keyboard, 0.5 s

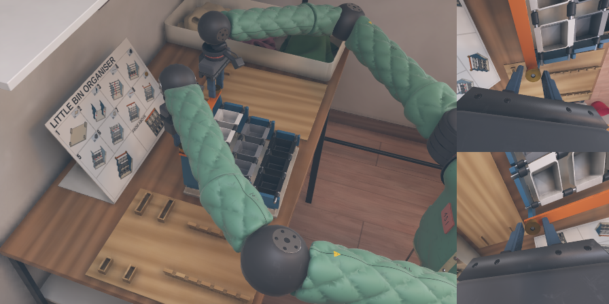R -41 913 1118, 0 100 0, -45 0 -89, 38. L -120 910 880, 0 100 -1, 73 -1 -68, 38. Camera 1105, 0 73 69, 100 0 0

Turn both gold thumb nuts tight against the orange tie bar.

R> f1 q57 L> d1 q57
